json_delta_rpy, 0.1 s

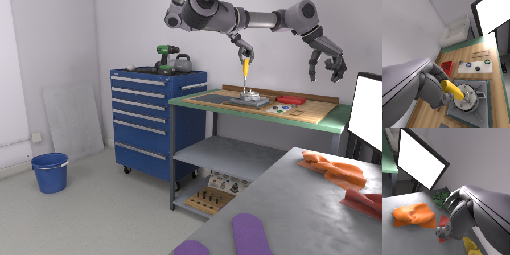R 380 -400 1120, 0 0 -100, 98 -17 0, 53, tips 15 13 124, 24 81 125, 5 81 126, -11 40 66, -27 38 59. L 385 408 1106, 3 -1 -100, -99 12 -3, 19, tips 15 -28 124, 22 -64 126, 5 -60 125, -12 -43 56, -28 -40 51. Base. Camera -215 -1330 1243, 15 95 -29, 99 -15 1

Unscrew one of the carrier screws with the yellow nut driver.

{"left": {"position": {"x": -0.1, "y": 0.6, "z": -0.5}, "rotation": {"roll": 0.1, "pitch": 0.2, "yaw": -10.9}, "grip": 0.04}}
